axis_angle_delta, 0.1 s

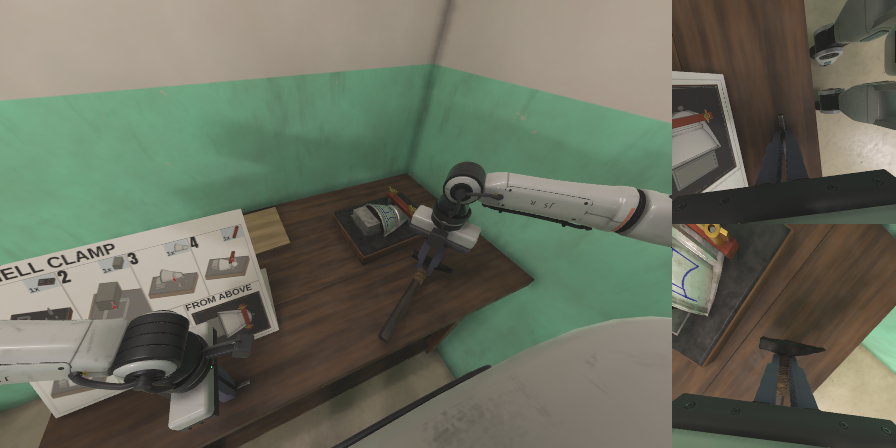R 376 -373 72, 0 0 -100, -85 -52 0, 16. L 310 135 14, 0 1 -100, -100 -1 0, 7. Base. Head -22 44. Camera 146 -31 558, 67 -27 -70, -38 -93 0

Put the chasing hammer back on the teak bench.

right position: -0.5 -0.3 -0.1; rotation: 0.00 0.00 -1.00 14.0; gripper: 0.0
left position: 0.0 0.0 0.0; rotation: -0.98 -0.14 0.15 0.1; gripper: 0.0
base: 0.0 0.0 0.0
